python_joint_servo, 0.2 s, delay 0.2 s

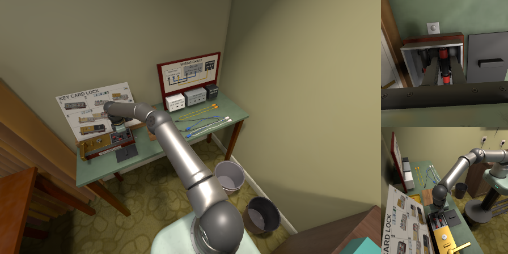R joints 0 76 47 45 -48 73 -57, 725 198 833, 0 0 -100, -100 0 0, 20. Torso joints 519. Camera 4 112 1531, 62 -32 -72, -47 -88 0
arm.servo_j([-0.008, 1.319, 0.812, 0.788, -0.831, 1.268, -0.991])
arm.gripper.move(0.020)
torso.move(0.519)

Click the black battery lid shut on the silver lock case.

arm.servo_j([0.007, 1.275, 0.814, 0.829, -0.814, 1.261, -0.939])
